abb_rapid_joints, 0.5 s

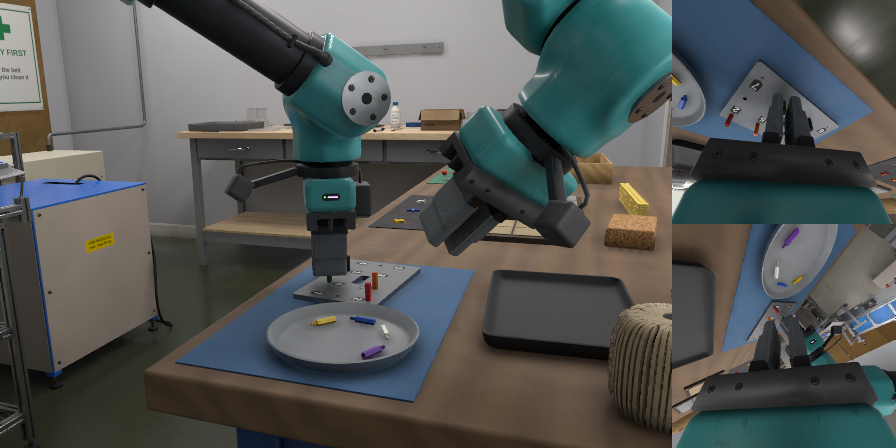R joints -5 50 72 25 66 -61, 704 -113 104, -12 67 -73, -79 38 48, 14. L joints -17 60 71 -23 58 164, 756 64 30, 0 1 -100, 73 68 0, 7. Camera 249 -349 224, 77 60 -22, 62 -79 -2
T_ROB_R: MoveAbsJ [-5.2,49.5,71.7,25.4,66.4,-60.7], vmax, fine, tool0;
T_ROB_R: g_MoveTo 13.8;
T_ROB_L: MoveAbsJ [-17.1,60.1,70.7,-23.0,57.8,163.8], vmax, fine, tool0;
T_ROB_L: g_MoveTo 7.2;

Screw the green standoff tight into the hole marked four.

T_ROB_L: MoveAbsJ [-17.2,60.0,71.0,-23.3,57.5,120.6], vmax, fine, tool0;
T_ROB_L: g_MoveTo 4.1;
